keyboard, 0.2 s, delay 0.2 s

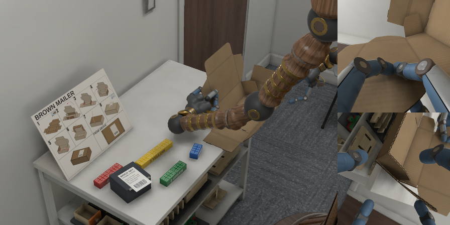R 527 1364 1988, -83 52 -18, -51 -60 62, 123, tips 0 -70 179, 69 0 179, -1 72 179, -70 0 178. L 190 1323 1886, 59 3 81, 66 55 -51, 4, tips 0 9 177, 10 -1 174, -2 -14 175, -12 0 176. Base. Camera 1445, -1 60 80, 100 1 0

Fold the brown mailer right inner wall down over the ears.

R> a3 s9 e1 j1 z4 middle 1 -1 0 L> d6 r2 s4 i2 j3 x4
